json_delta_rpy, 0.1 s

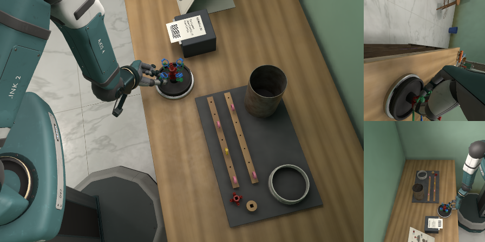R 394 308 73, 75 -6 -65, -18 94 -29, 8, tips 15 29 125, 15 60 126, 7 45 65. Base. Camera 418 -187 945, 1 36 -93, 97 -22 -8

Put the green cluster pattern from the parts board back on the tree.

{"arm": {"position": {"x": 0.2, "y": 0.1, "z": -0.4}, "grip": 0.00}}
